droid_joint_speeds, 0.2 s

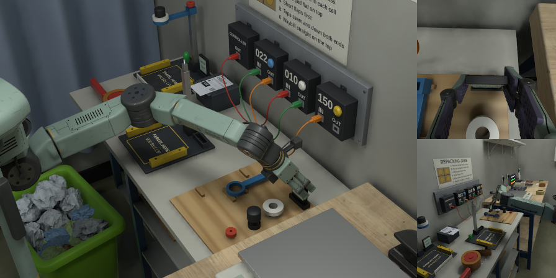R joints 19 99 91 72 114 81 -74, 713 -554 79, 54 -19 -82, -33 -94 0, 55. Torso joints 608. Camera -363 -1208 1165, 60 54 -60, 64 -77 -6

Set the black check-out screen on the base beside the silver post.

[-0.09, 0.15, -0.12, 0.07, -0.12, 0.13, 0.07, 0.58, 0.000]
